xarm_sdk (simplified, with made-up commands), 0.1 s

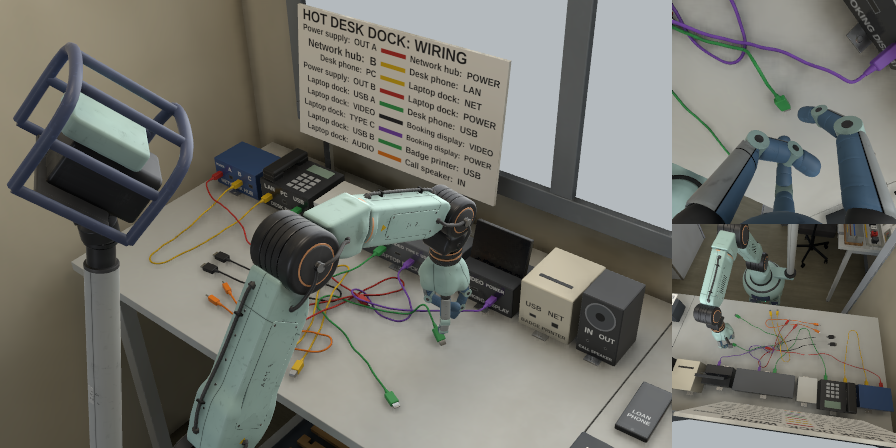R 520 -45 65, 0 5 -100, 18 -98 -5, 38, tips 0 28 102, 23 13 147, -23 13 146. Base. Camera -501 -759 1179, 59 56 -58, 65 -76 -7
arm.set_servo_cartesian([520.3, -45.4, 64.8, -177.1, -0.3, 10.5])
arm.set_gripper_position(229)
arm.move_thumb(0.0, 28.2, 102.0)
arm.move_index(23.1, 13.4, 147.0)
arm.move_middle(-22.9, 13.1, 146.4)
base.move(0.0, 0.0, 0.0)

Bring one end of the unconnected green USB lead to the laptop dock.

arm.set_servo_cartesian([522.7, -39.8, 62.8, -176.1, -0.7, -10.0])
arm.set_gripper_position(228)
arm.move_thumb(0.0, 28.3, 101.9)
arm.move_index(23.1, 13.5, 147.0)
arm.move_middle(-23.2, 13.7, 147.2)
base.move(0.0, 0.1, 0.0)
